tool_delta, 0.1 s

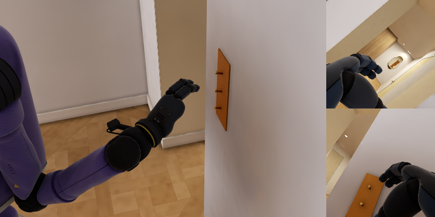R 8 612 755, 46 53 71, 53 -81 26, 83, tips 17 -11 104, 26 92 107, 7 92 107. L -409 421 1159, 87 -8 -48, -48 1 -88, 83, tips 17 11 104, 26 -92 107, 7 -92 107. Camera 1709, -3 64 77, 100 5 0

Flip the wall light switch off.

R494488526501483490500t500500500 L500500500500500500500
